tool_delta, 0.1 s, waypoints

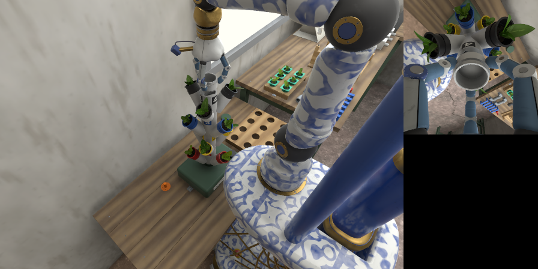R 8 446 594, 0 100 1, 37 -1 93, 51, tips 0 -32 146, 30 17 146, -30 17 146. Base. Camera 980, -2 77 64, 100 3 0

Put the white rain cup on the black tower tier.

R500500512500500500486t500514495i480489492m520490492 B500500500
